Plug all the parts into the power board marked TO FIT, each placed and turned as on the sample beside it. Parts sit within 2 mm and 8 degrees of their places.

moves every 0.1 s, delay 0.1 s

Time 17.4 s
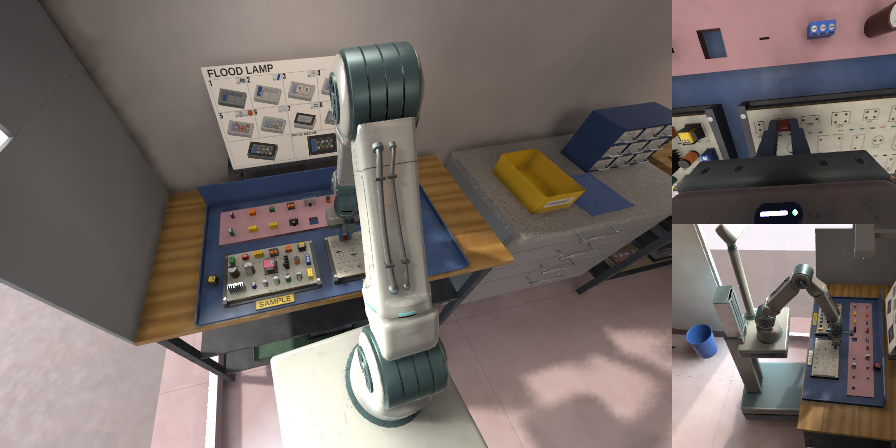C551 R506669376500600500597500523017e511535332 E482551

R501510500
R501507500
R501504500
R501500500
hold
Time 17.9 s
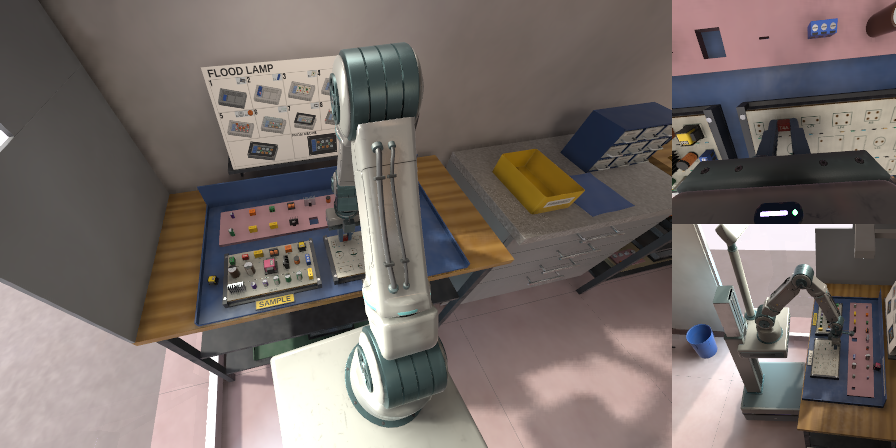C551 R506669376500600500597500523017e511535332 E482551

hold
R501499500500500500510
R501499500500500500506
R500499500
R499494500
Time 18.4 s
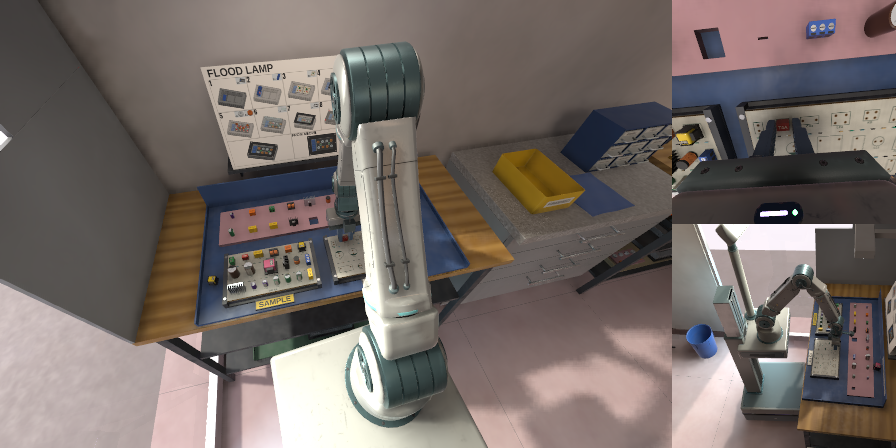C551 R506669376500600500597500523023e511535332 E482551

R498487500500500500508
R494483502
R486484505
R469490512
R452496519
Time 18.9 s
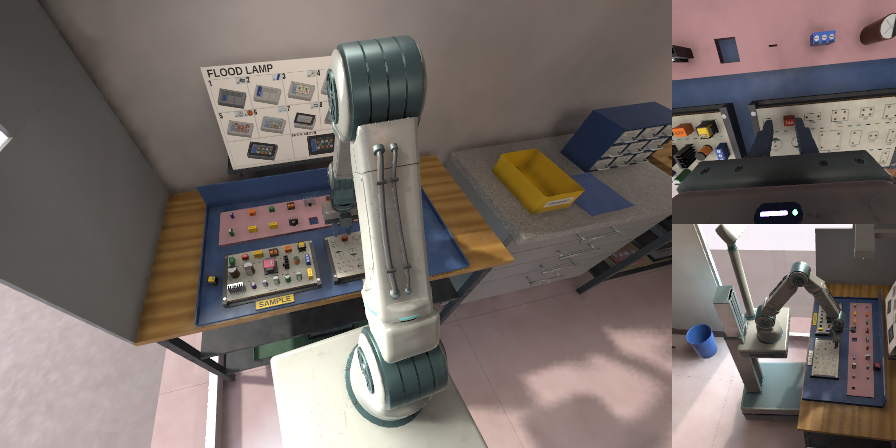C551 R502663377500600500597500523031e510532328 E482551

R439500523
R434501525
R432501525
R433501525
R433501525
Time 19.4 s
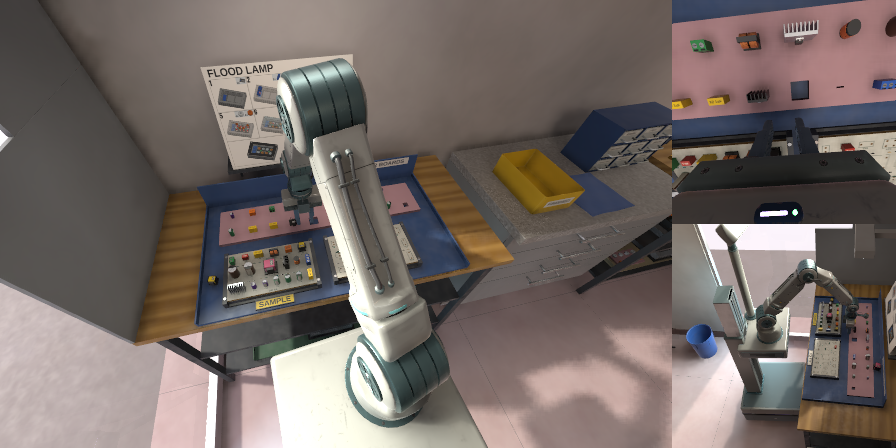C551 R471663389500600500597500523031e495540332 E482551

R433500525
R433500525
R434501525
R441504522
R452508518
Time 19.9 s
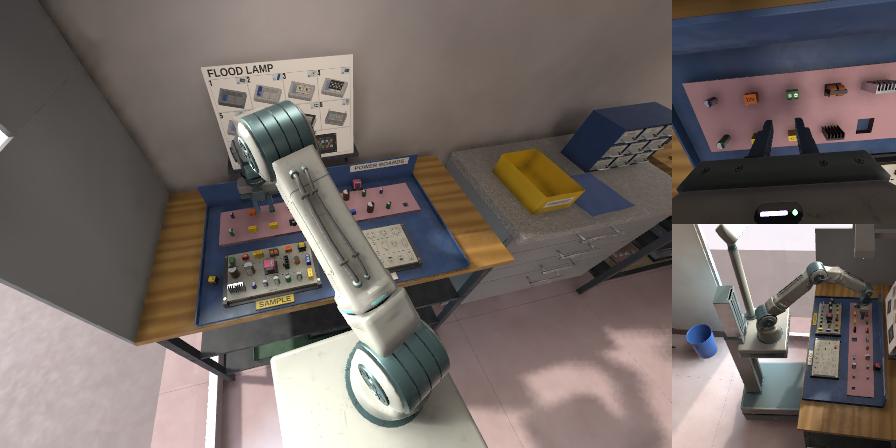C551 R437663401500600500597500523031e478556338 E482551

R470510512
R486509506
R497505502
hold
R500500500500499500500
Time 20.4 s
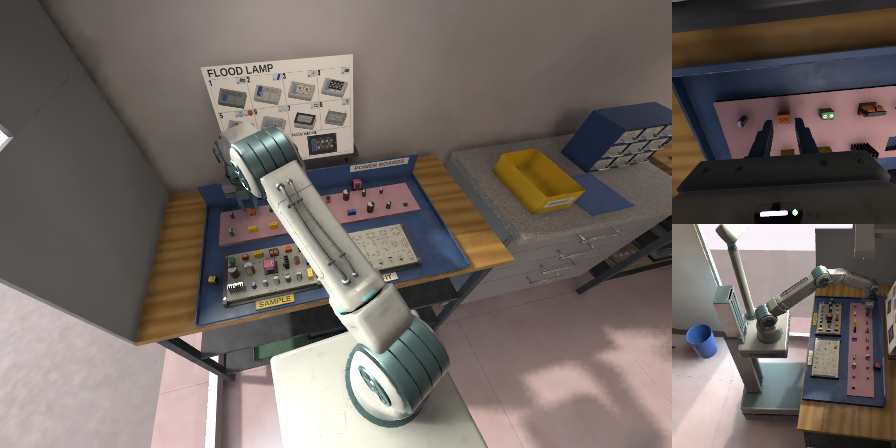C551 R426667405500600500597500523031e471568341 E482551

hold
hold
R501503501500501500500
R501507502
R501512502
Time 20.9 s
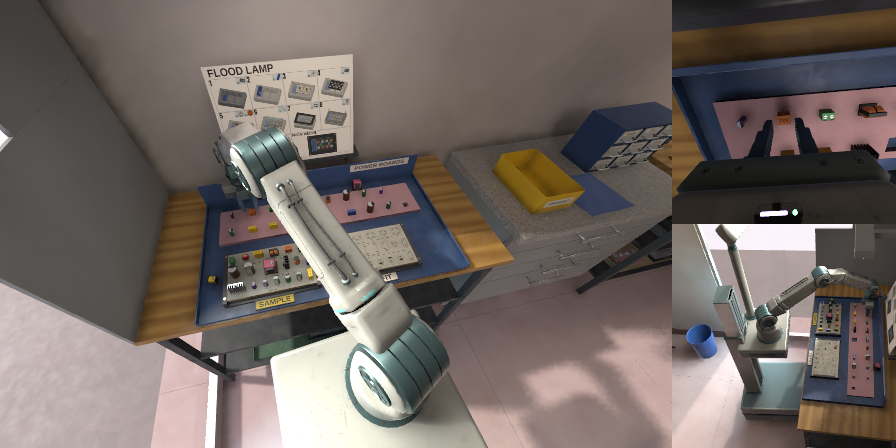C551 R426667405500600500597500523031e470569342 E482551

R500513500
R500511499
R500507500
R500504500
hold
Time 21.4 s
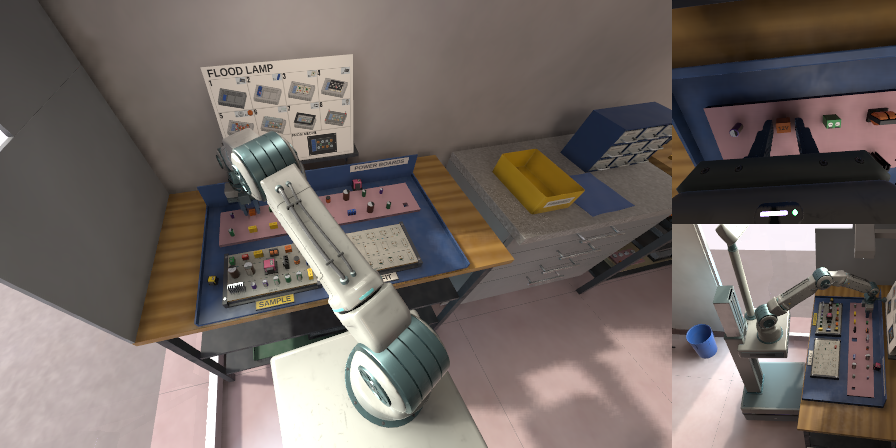C551 R426673406500600500597500523031e470572343 E482551

hold
R500500500500500500469
hold
hold
hold
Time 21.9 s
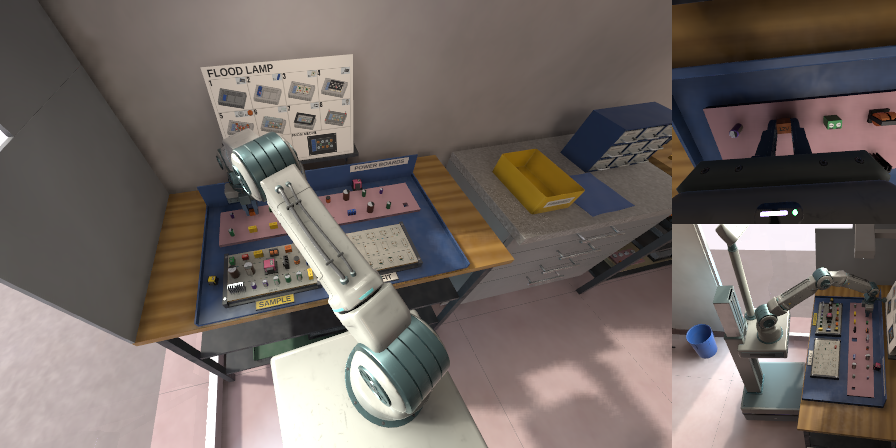C551 R426673405500600500597500523019e470572343 E482551

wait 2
R501492500
R502484500
R507475499
R516473497
R534478493
R551486489
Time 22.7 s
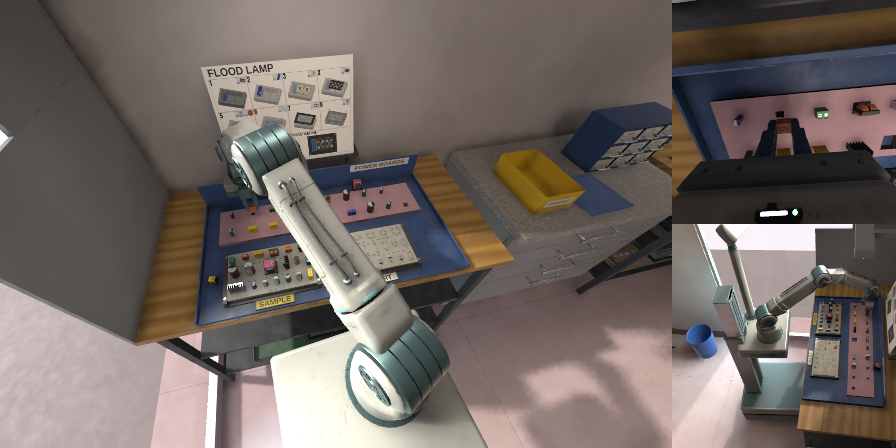C551 R429664405500600500597500523019e473565341 E482551

R563493487
R568497486
R570499486
R570500485
R569499486
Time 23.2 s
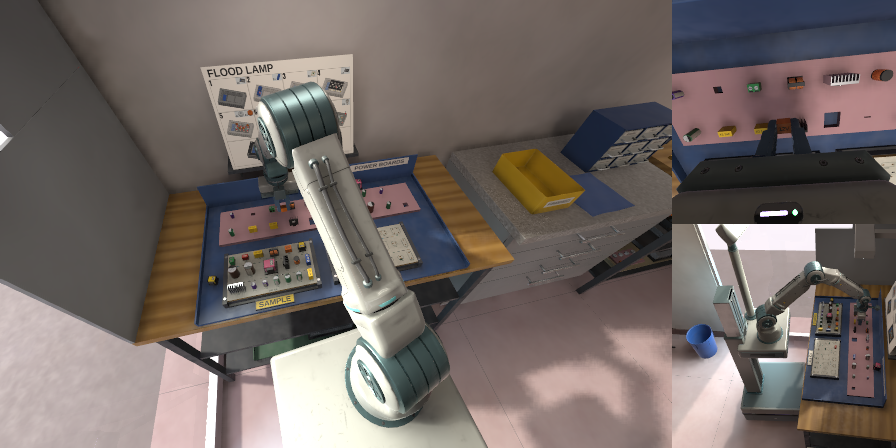C551 R459661399500600500597500523019e488548337 E482551

R569500486
R570499486
R570500485
R568499485e531487493
R567500486e530489494
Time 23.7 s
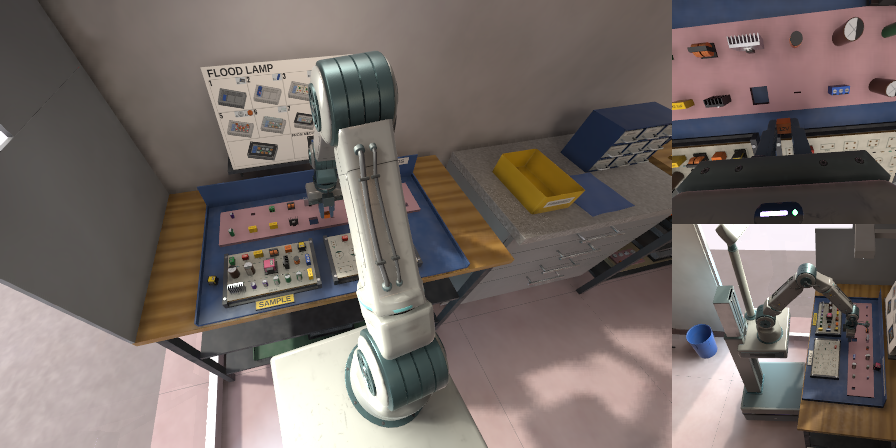C551 R495661392500600500597500523019e507538334 E482551

R568500486e532491495
R568501486e533494496
R561506487500500500500
R549511489
R531514493
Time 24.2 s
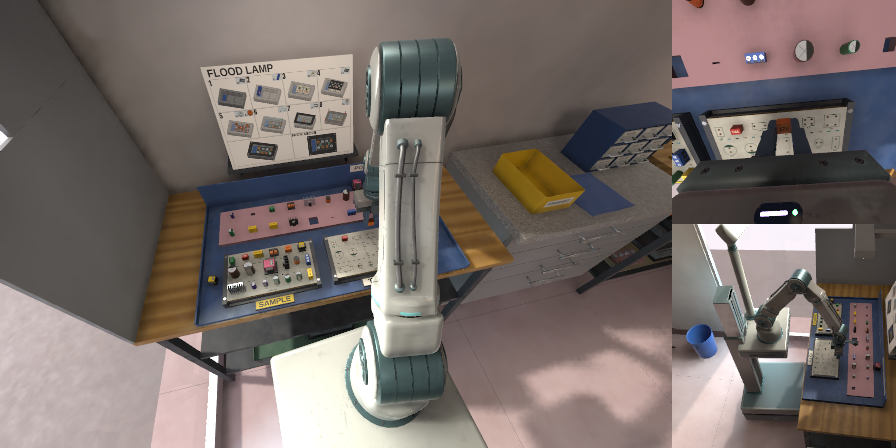C551 R529662385500600500597500523019e523534332 E482551

R515513497
R505508499
R501503500
hold
hold
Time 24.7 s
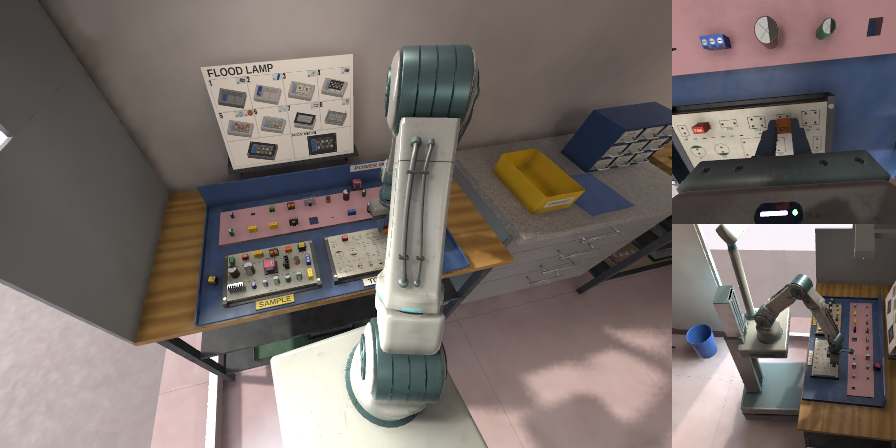C551 R538667383500600500597500523019e528536334 E482551

hold
R500501500
R501502501500499500500
R501504501
R500504500
R500505500
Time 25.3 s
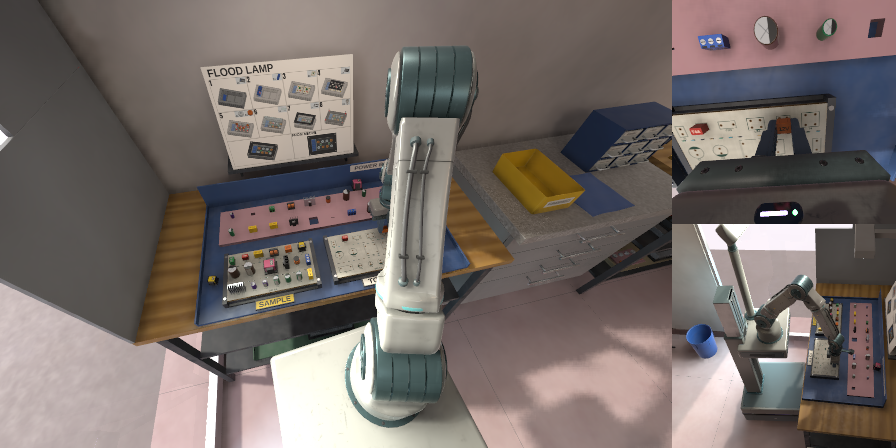C551 R538668383500600500597500524019e528536335 E482551

R500507500
R500511500
R500514500
R500515500
R500512500
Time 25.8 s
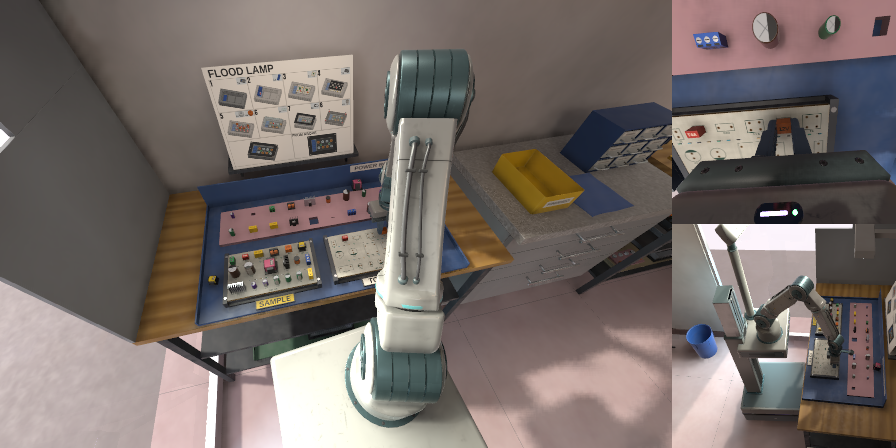C551 R538670384500600500597500524019e528538338 E482551

R500506500
R500500500
R500499500
hold
hold
R500499500500500500510
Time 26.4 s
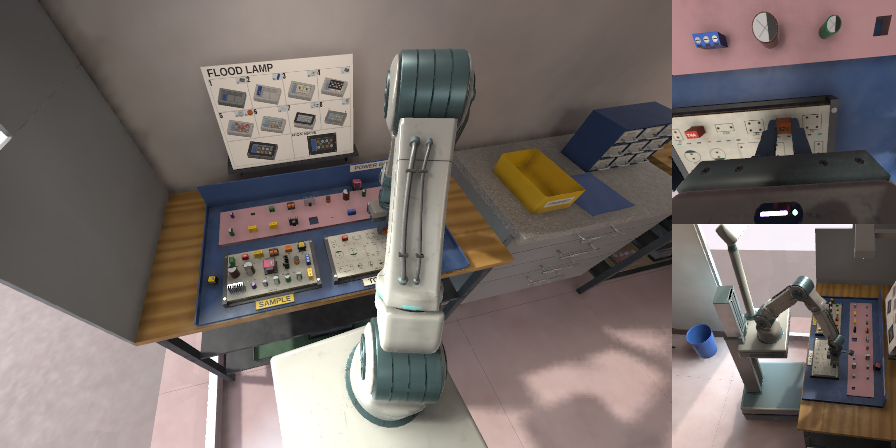C551 R538669383500600500597500524019e528537337 E482551

R500499500500500500506
hold
hold
R500496500
R500489500
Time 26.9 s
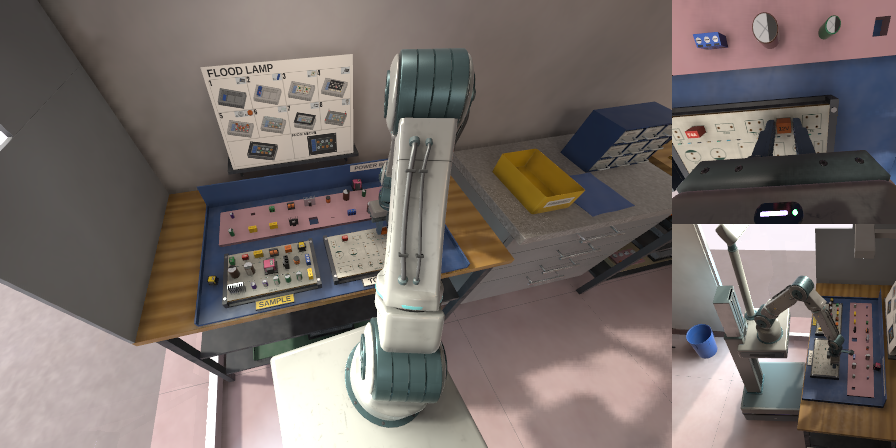C551 R538669383500600500597500524025e528537336 E482551

R498484500500499500500
R493482502500497500500
R480485506500491500500
R462492511500482500500
R445498515500474500500
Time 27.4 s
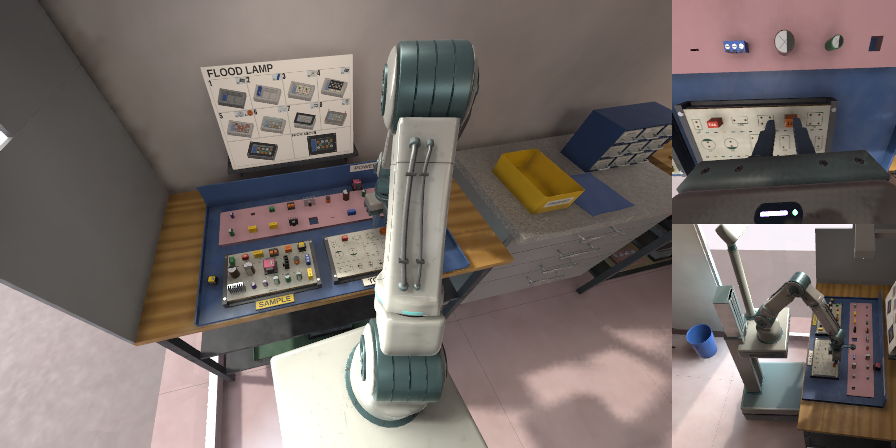C551 R532662385500600500595500532025e526534332 E482551

R435501518500470500500
R432501519500468501500
R431501519500468501500
R431500519500468500500
R431500519500467500500
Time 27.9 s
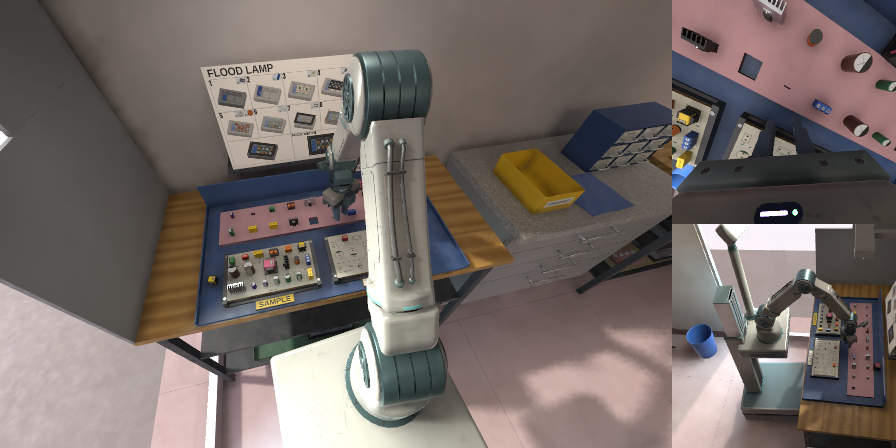C551 R499662394500600500565500576025e515538336 E482551

R431500520500467500500
R432501520500468501500
R431501520500468501500
R431501519500468501500
R436503518500470500500
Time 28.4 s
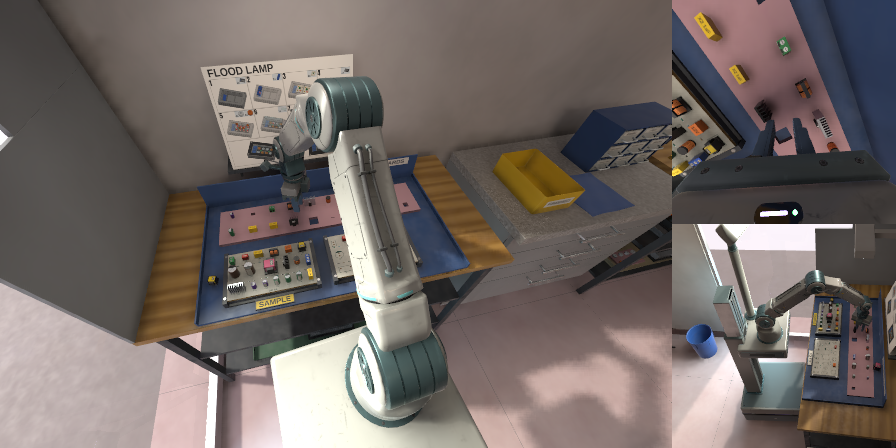C551 R464662404500600500512500599025e502549344 E482551

R444509515501474500500
R460513511501481501500
R478514506500489501500
R492510503
hold
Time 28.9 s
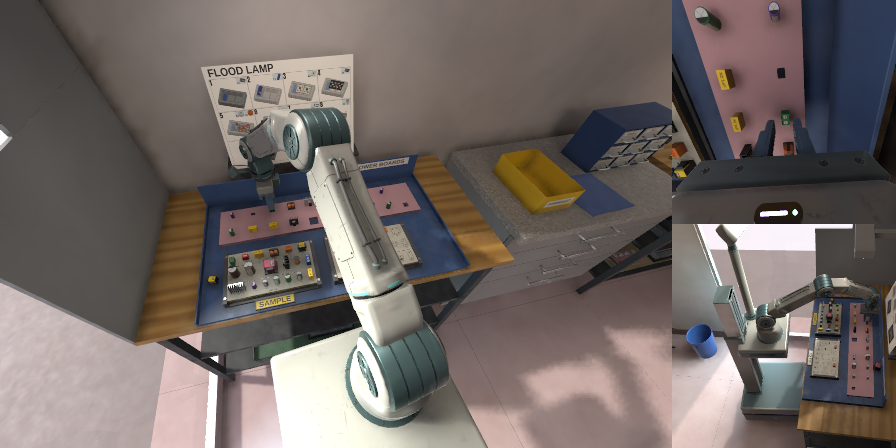C551 R442667409500600499477501597025e491563351 E482551

hold
hold
hold
R501503501
R501506501
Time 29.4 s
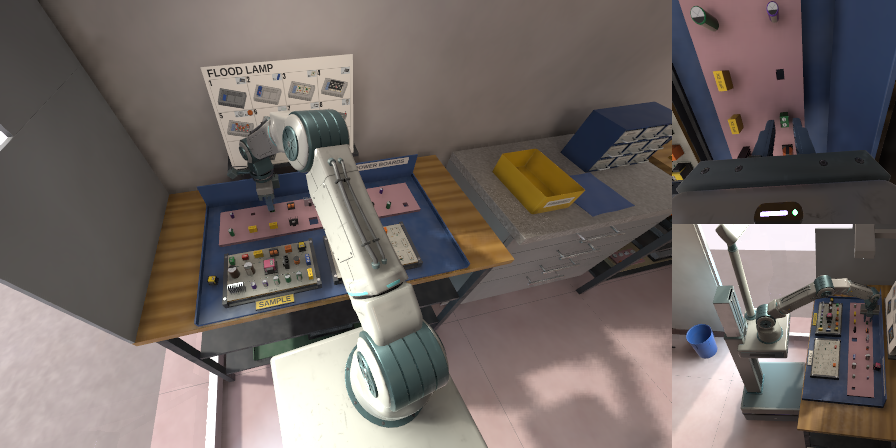C551 R442667409500600500477500597025e491564352 E482551

R501510501
R501511501
R500509500
R500506500
R500503500
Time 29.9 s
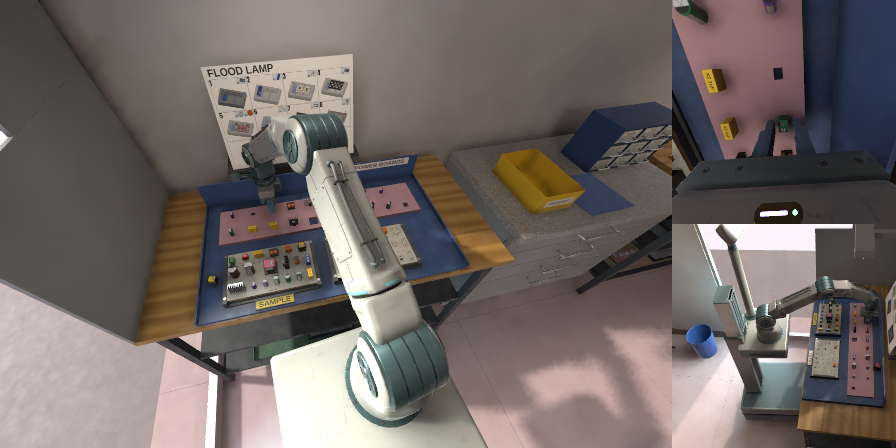C551 R442672410500600500477500597025e490567353 E482551

hold
R500500500
R500500500500500500475
hold
hold
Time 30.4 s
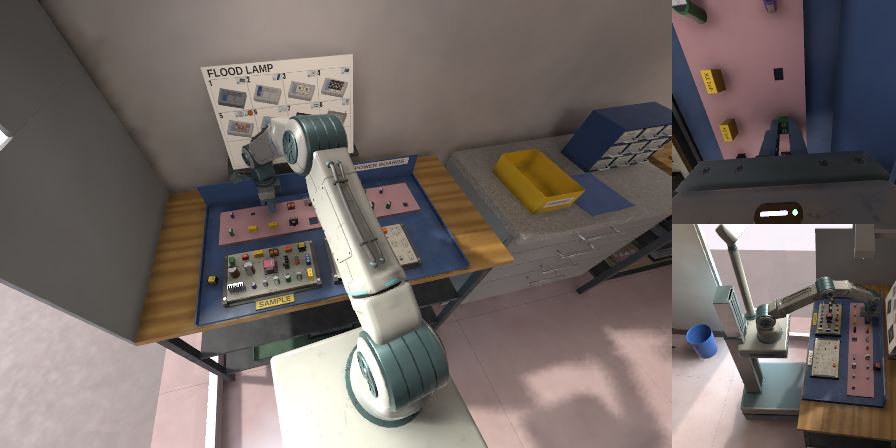C551 R442673410500600500477500597012e490567353 E482551

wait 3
R500492500
R501484499
R506476496501504500500
R514474490500511500500
R528477480500524500500
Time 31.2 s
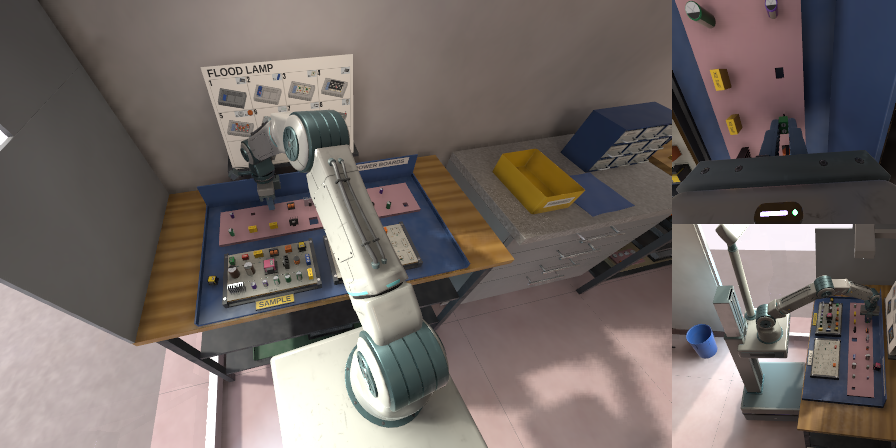C551 R443667409500600500479500598012e491564351 E482551

R542485470500535500500
R553493462500543499500
R557497460499546499500
R558499459499548499500
R558500459499548500500
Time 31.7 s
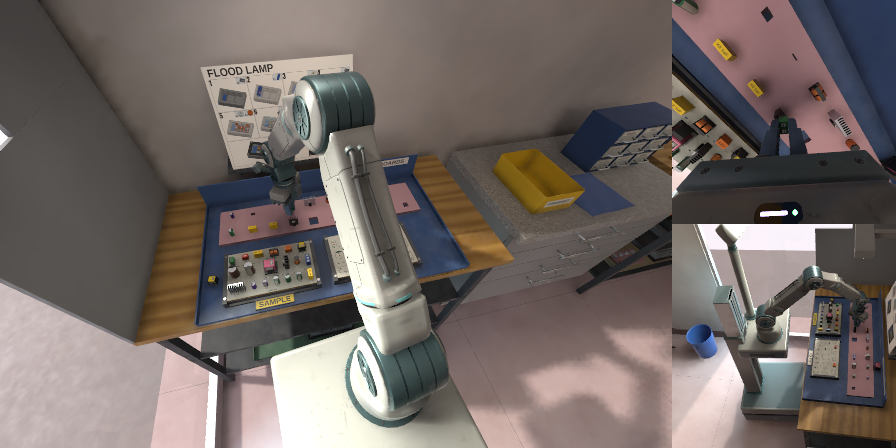C551 R464661394500600501539500592012e500544339 E482551

R556500459500547500500
R553500460500545499500
R544500467499538499500
R533502476499528500500
R519508487499516500500
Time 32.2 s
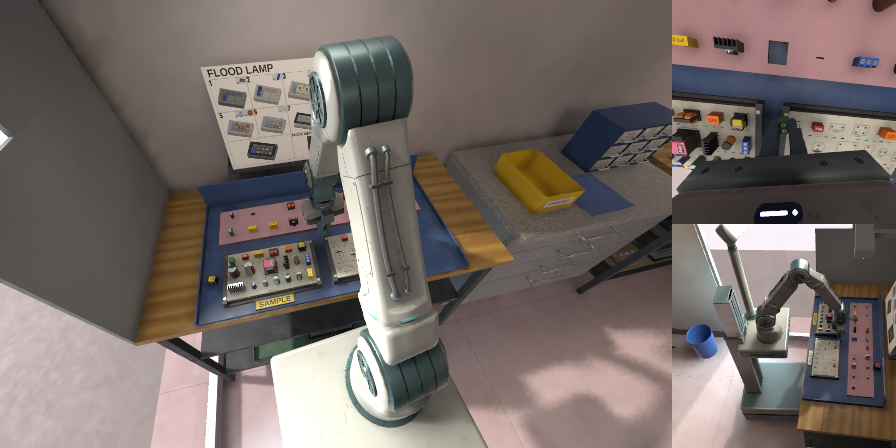C551 R492661375500600501593500536012e507531325 E482551

R508514495500506499500
R502516499
R501514500
R501508500
hold
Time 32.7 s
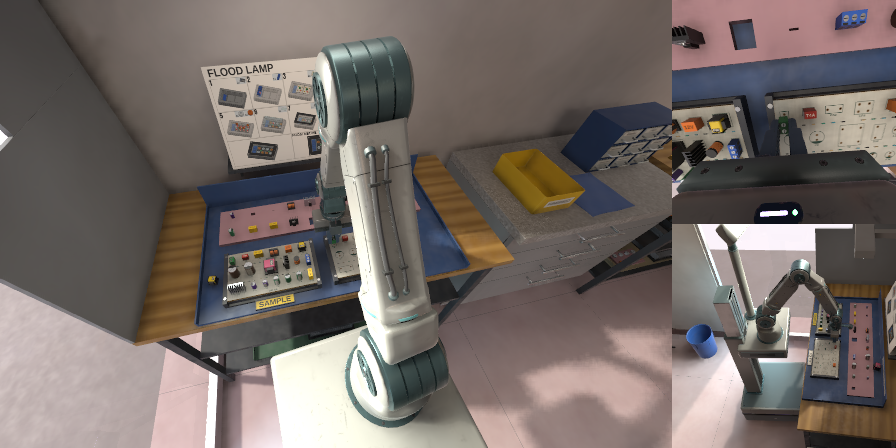C551 R497667371500600500597500523012e507533327 E482551

hold
hold
R501501501
R501502501
R501504501
R500506500
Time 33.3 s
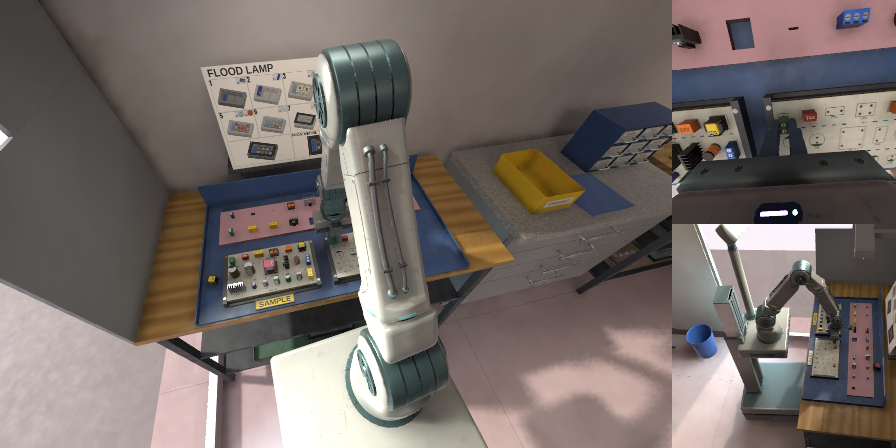C551 R497668371500600500597500523012e507533328 E482551

R500508500
R500509500
R500509500
hold
R500503500
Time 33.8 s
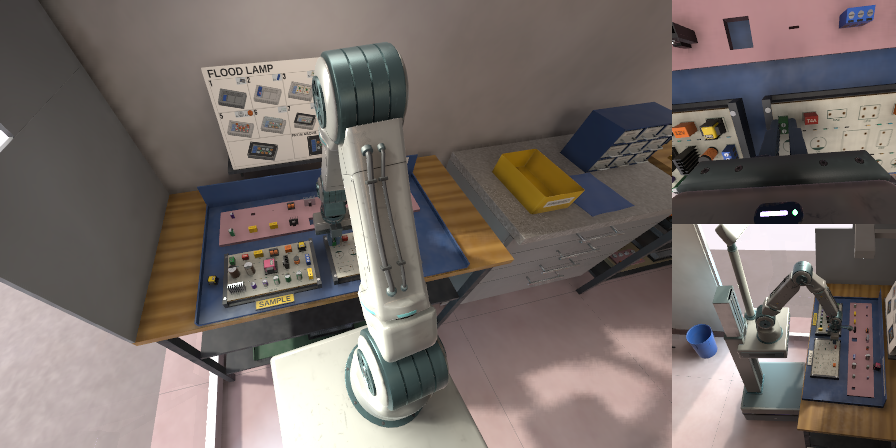C551 R497670372500600501597500523012e506535330 E482551

R500500500
R500499500
hold
hold
R501499500500500501510
R501499500500500500506
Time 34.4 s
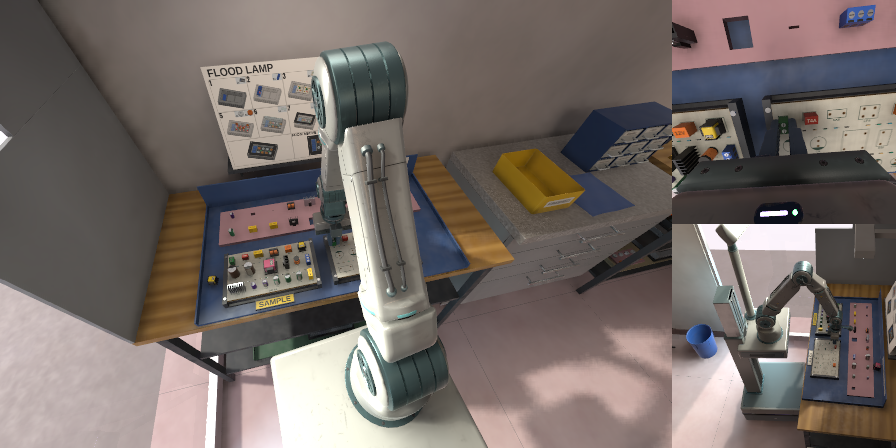C551 R497669371500600500597500523012e506535330 E482551

R500499500500500500500
hold
R500497500
R501491500
R501485500500501500500
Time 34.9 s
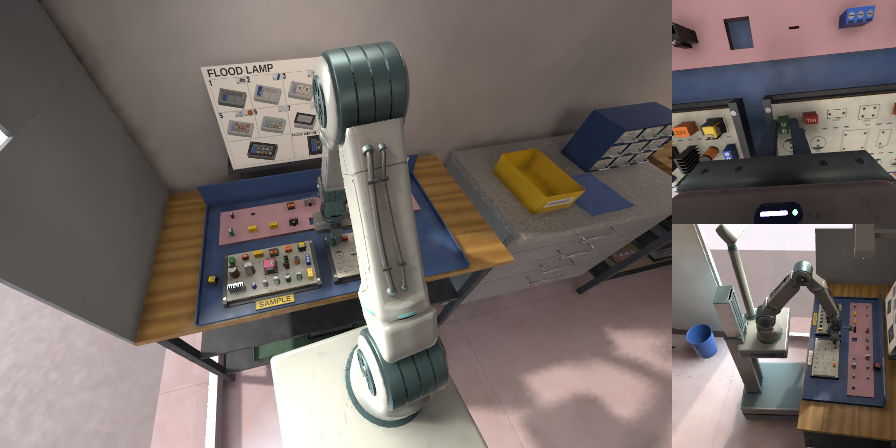C551 R497669371500600500597500523018e507534329 E482551

R501481502500503500500
R503484509500511500506
R508491518500523500500
R512498527500535500500e491508510
R515500533500543500500
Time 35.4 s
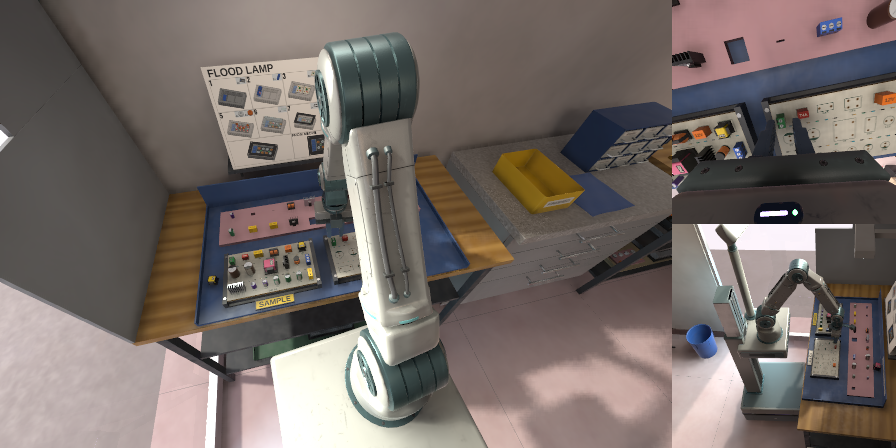C551 R499662375500600500600500507024e507531326 E482551

R516500536500547500500
R517500538500548500500
R518501538500548500500
R517501538500549499500
R516504534500545499500
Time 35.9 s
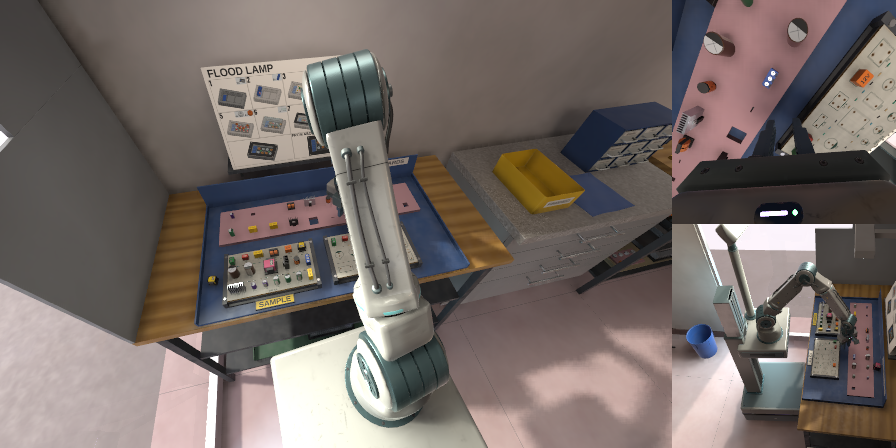C551 R507662393500600500574500432024e502539334 E482551

R513510529501538500500
R509514520501526500500
R505513511501514500500
R502509504500505500500
hold
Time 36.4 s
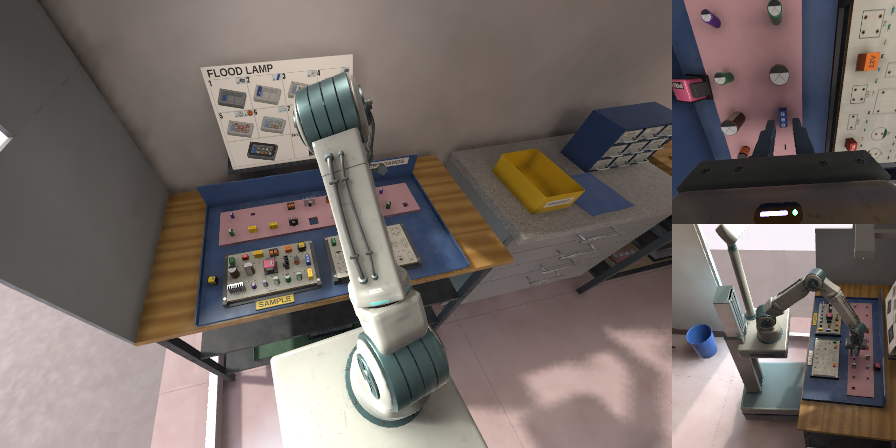C551 R513667406500600500525500403024e498549343 E482551

R500501500500500500500
hold
hold
hold
R500503499
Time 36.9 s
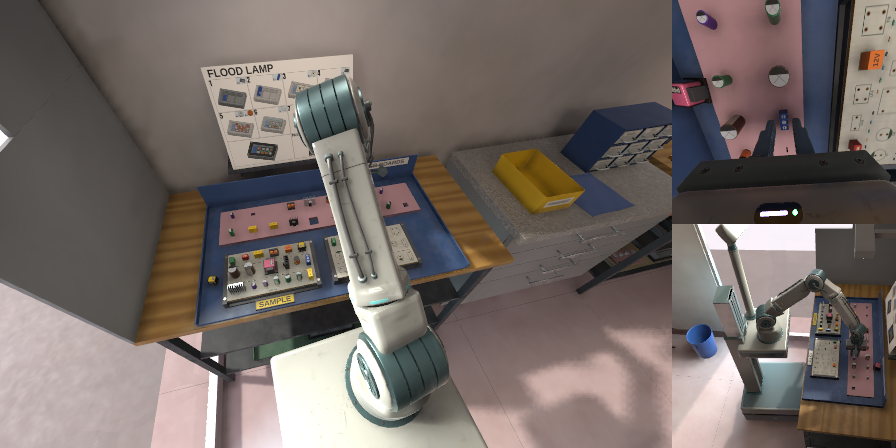C551 R513668406500600500523500403024e498550344 E482551

R499507499500501500500
R499511500
R500512500
R500510500
R500507499
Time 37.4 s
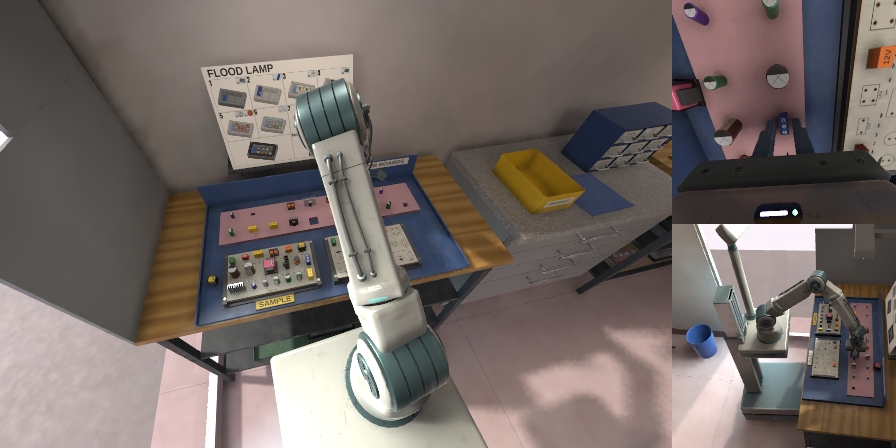C551 R513672406500600500523500403024e498552345 E482551

R500503500
hold
hold
R500500500500500500476
hold
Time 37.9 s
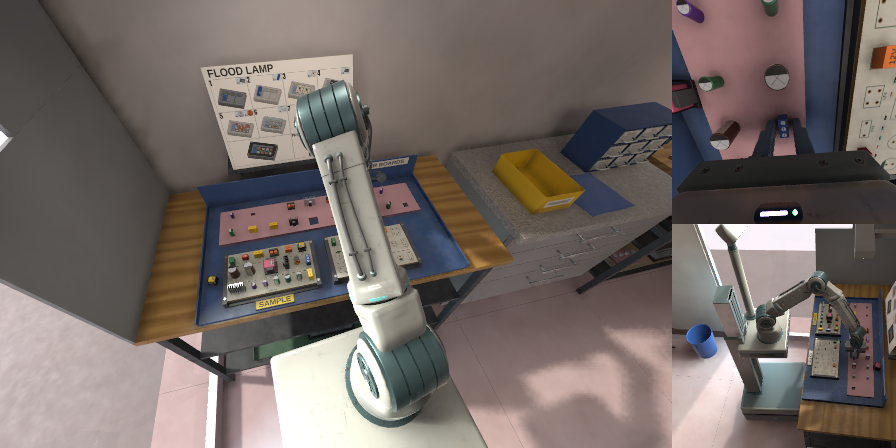C551 R513673406500600500523500403023e498553346 E482551

hold
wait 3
R500493500
R501485500500499500500
R504475497500495500500
R509471492500490500500
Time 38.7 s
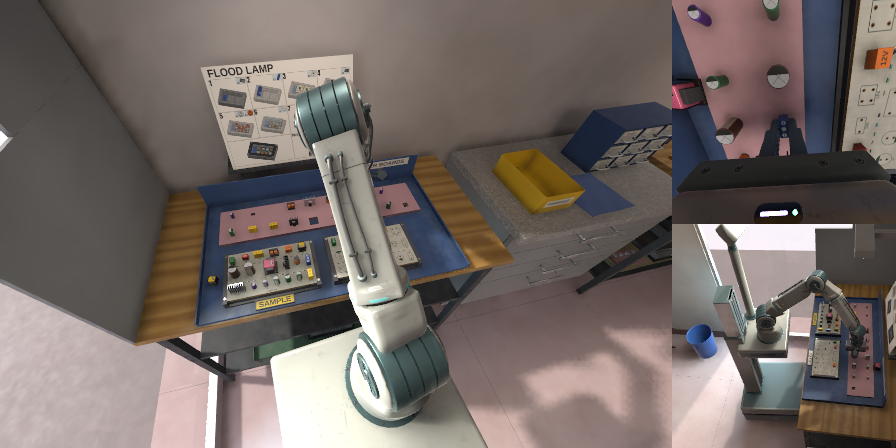C551 R513669406500600500524500403012e498551345 E482551

R520473483500478500500
R532480475500466500500
R540489468500456500500
R543496465499452500500
R543499464499451500500
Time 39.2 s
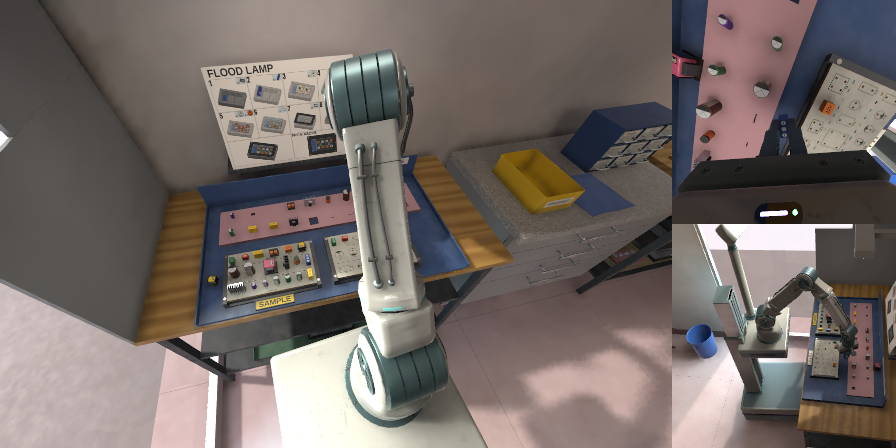C551 R527659395500600501570500429012e509539336 E482551

R543500465499451500500
R543503465500451501500
R541506467500453501500
R533512473500462500500
R524517480500473500500
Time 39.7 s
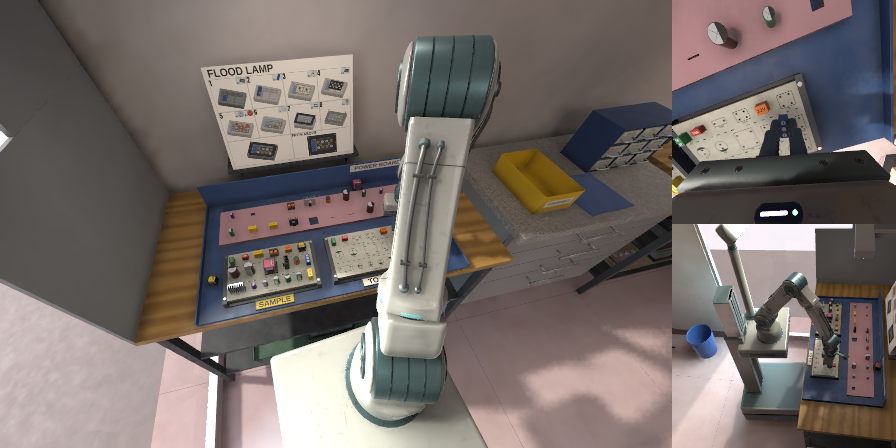C551 R548661378499600500600501505012e530532329 E482551

R513519489499485500500
R506514496
R501508499500499499500
hold
hold
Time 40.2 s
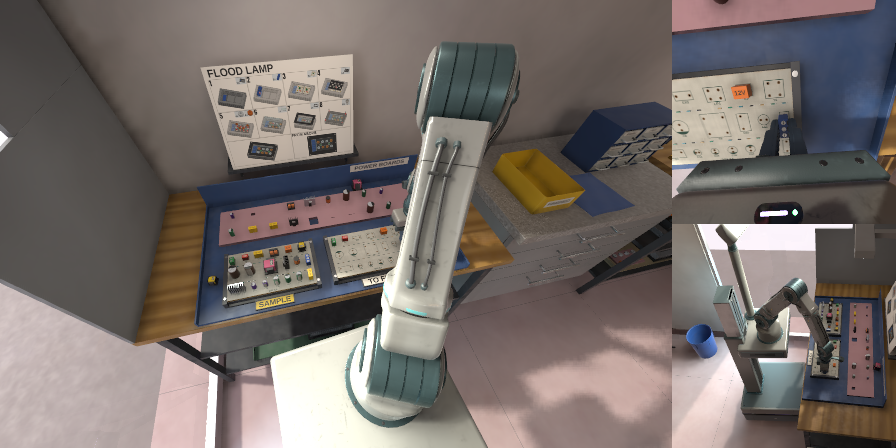C551 R553668373500600500597500523012e537534331 E482551

hold
R501500501
R501501501
R501504500
R501506500
R500508500
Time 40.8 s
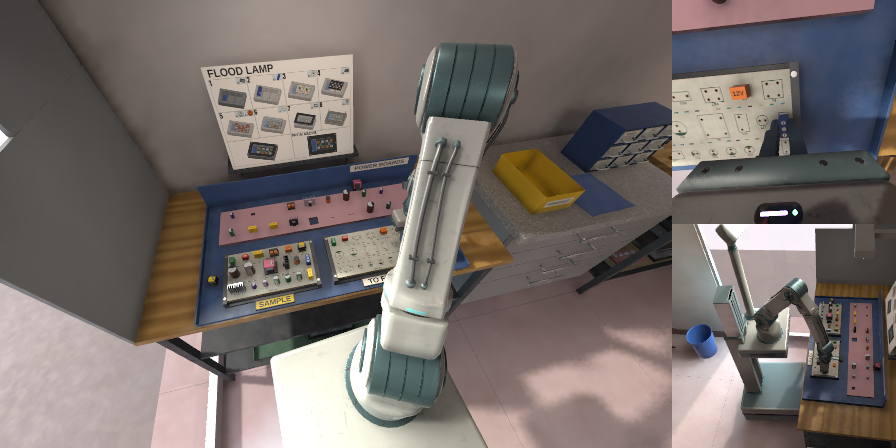C551 R554668374500600500597500523012e537535332 E482551

R500510500
hold
hold
R500503500
R500500500
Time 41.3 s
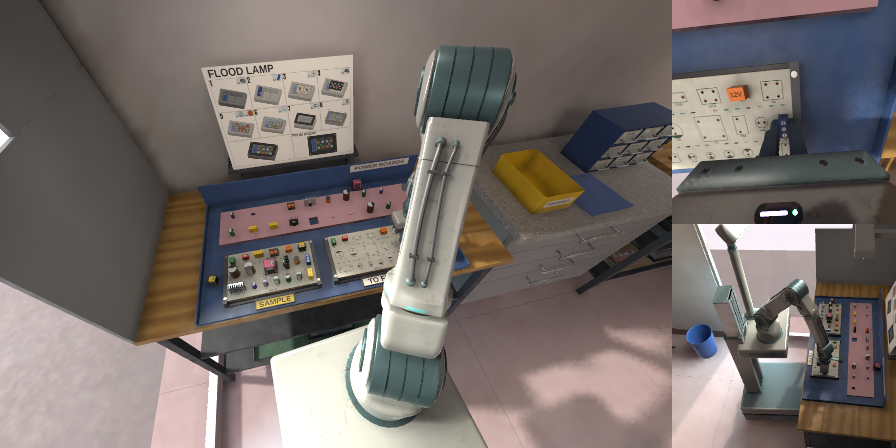C551 R554670374500600500597500523012e538536333 E482551

R500499500
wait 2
R501499500500500501510
R501499500500500501506
R500499500500500500500
hold
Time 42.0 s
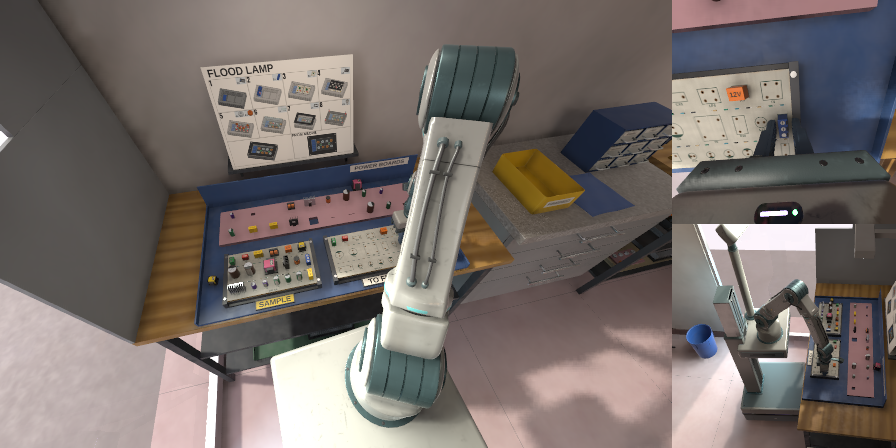C551 R554670374500600500597500523020e538535332 E482551

R499497500
R501491499
R500485501500501500500
R499481504500503500500
R497484515500511500506
